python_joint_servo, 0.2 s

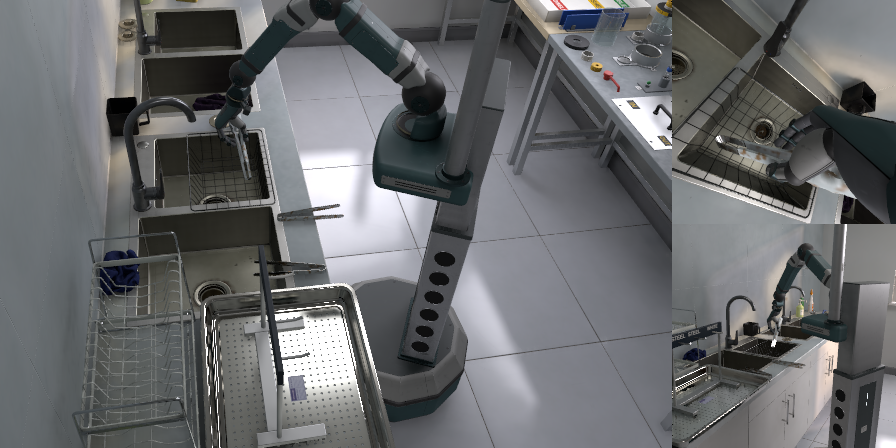R joints 1 46 98 21 -17, 590 -5 138, -37 -16 -92, 89 21 -40, 26, tips 15 26 125, 24 66 125, 6 67 125. Torso joints 772. Base. Camera -24 1459 1376, 14 -69 -71, -96 -26 7
arm.servo_j([0.018, 0.811, 1.710, 0.373, -0.289])
arm.gripper.move(0.026)
arm.move_thumb(0.015, 0.026, 0.125)
arm.move_index(0.024, 0.066, 0.125)
arm.move_middle(0.006, 0.067, 0.125)
torso.move(0.772)
base.move(0.000, 0.000, 0.000)

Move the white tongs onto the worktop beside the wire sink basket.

arm.servo_j([0.013, 0.824, 1.667, 0.521, -0.514])
arm.gripper.move(0.011)
arm.move_thumb(0.015, 0.029, 0.124)
arm.move_index(0.023, 0.065, 0.125)
arm.move_middle(0.007, 0.065, 0.125)
